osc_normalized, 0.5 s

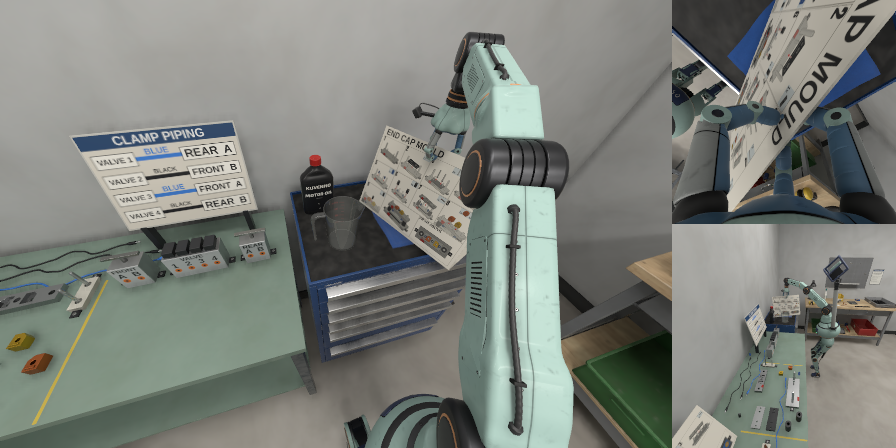R 562 -255 339, 1 5 -100, 35 -94 -4, 0, tips 0 -13 131, 5 2 133, -5 2 133. Base. Head -15 45. Camera 49 189 674, 68 -18 -71, -26 -97 0

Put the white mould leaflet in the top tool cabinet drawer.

[0.036, -0.104, -0.056, -0.016, -0.033, 0.002, 0.85, 0.000, 0.000, 0.000, -0.006, 0.000, -0.003, 0.000, 0.000, 0.000, 0.000, 0.000, 0.000, 0.000, 0.000]
